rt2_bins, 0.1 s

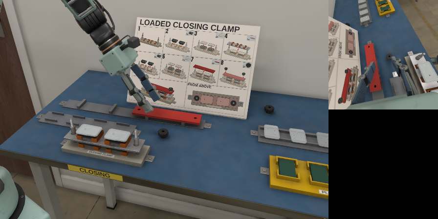R 527 18 106, 19 -54 -82, -94 -34 0, 57. Base. Camera -45 -455 549, 68 50 -54, 59 -81 0

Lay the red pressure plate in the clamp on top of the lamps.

0 142 128 122 128 128 128 149 128 128 128
